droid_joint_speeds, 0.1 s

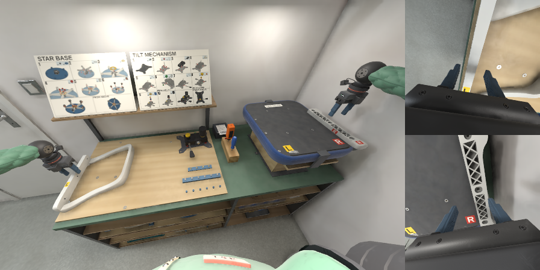R joints 106 83 -107 85 92 -90 -2, 679 -799 1119, -1 -1 -100, 7 -100 0, 70. L joints 67 80 -93 90 90 -63 12, 642 707 832, 0 -7 -100, 6 -100 7, 55. Torso joints 769. Base. Head -6 43. Camera 142 -9 1533, 72 -7 -69, -10 -100 0

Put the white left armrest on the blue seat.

[0.00, 0.01, 0.00, 0.01, 0.00, 0.00, 0.00, 0.37, 0.02, -0.08, -0.19, -0.10, 0.02, 0.17, -0.02, 0.50, 0.003, 0.000, 0.000, 0.00, 0.00, 0.00]
